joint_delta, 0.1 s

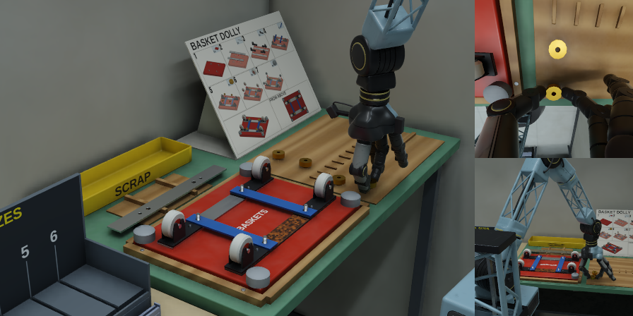R joints 20 32 -8 118 2 29 56, 570 -273 41, 0 -6 -100, 11 -99 6, 24, tips 0 -25 175, 30 95 176, 0 22 178, -30 107 171. Torso joints 468. Base. Camera -116 961 695, 60 -69 -40, -76 -65 1

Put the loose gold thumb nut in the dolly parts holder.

R498512499505501478501485t500503499i500500500m500494498r500500500 B500500500
